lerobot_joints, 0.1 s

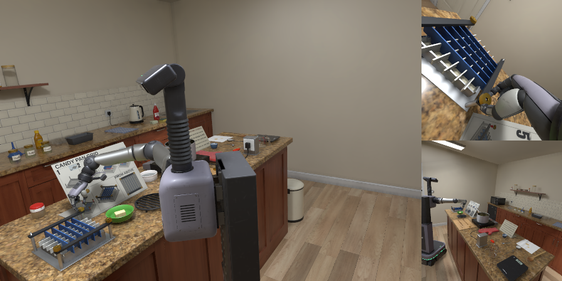R joints 107 73 63 73 -52 -59 -58, 524 -381 92, 0 -1 -100, 70 71 -1, 8, tips 11 25 104, 13 54 105, 5 37 54, -8 34 48. Torso joints 824. Base. Camera 25 824 657, -8 -96 -26, -99 10 -8
{"j1.pos": 107.3, "j2.pos": 73.0, "j3.pos": 63.4, "j4.pos": 73.0, "j5.pos": -51.7, "j6.pos": -59.0, "j7.pos": -57.9, "grip.pos": 10, "thumb_x.pos": 11.5, "thumb_y.pos": 24.9, "thumb_z.pos": 104.1, "index_x.pos": 12.6, "index_y.pos": 54.3, "index_z.pos": 105.3, "middle_x.pos": 5.4, "middle_y.pos": 37.1, "middle_z.pos": 54.2, "ring_x.pos": -8.2, "ring_y.pos": 34.4, "ring_z.pos": 48.2, "t1.pos": 824.3, "forward.pos": 0.0, "left.pos": 0.0, "turn_left.pos": 0.0}

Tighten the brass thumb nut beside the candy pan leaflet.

{"j1.pos": 113.0, "j2.pos": 78.5, "j3.pos": 59.4, "j4.pos": 84.4, "j5.pos": -67.1, "j6.pos": -48.6, "j7.pos": -29.8, "grip.pos": 0, "thumb_x.pos": 14.6, "thumb_y.pos": 41.6, "thumb_z.pos": 98.9, "index_x.pos": 15.8, "index_y.pos": 35.3, "index_z.pos": 98.4, "middle_x.pos": 5.3, "middle_y.pos": 37.0, "middle_z.pos": 53.9, "ring_x.pos": -8.2, "ring_y.pos": 34.6, "ring_z.pos": 48.0, "t1.pos": 824.4, "forward.pos": -0.3, "left.pos": -0.1, "turn_left.pos": 0.0}
